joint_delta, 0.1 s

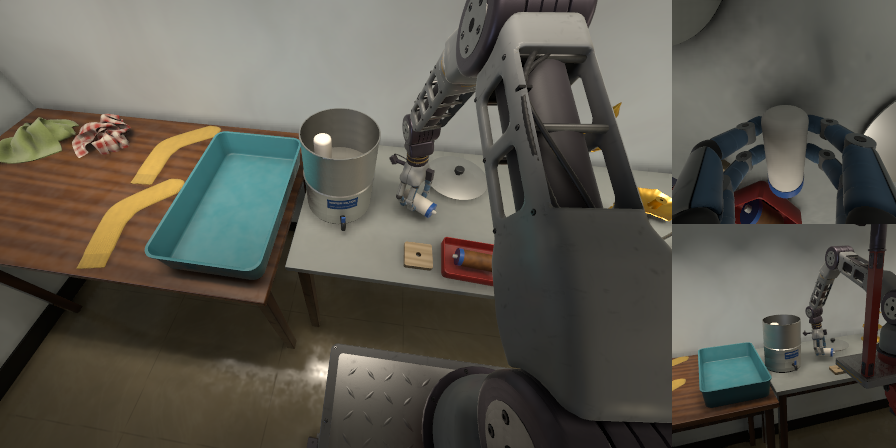R joints -6 64 85 -12 38 51, 825 33 48, -9 -14 -99, 82 -57 0, 39, tips 18 -26 146, 18 29 146, -18 30 146, -18 -27 146. Torso joints 509. Base. Camera 227 200 729, 57 8 -82, 13 -99 0

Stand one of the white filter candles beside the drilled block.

R498454550458510431485t500530487i500457480m500457480r500539482 B500500500
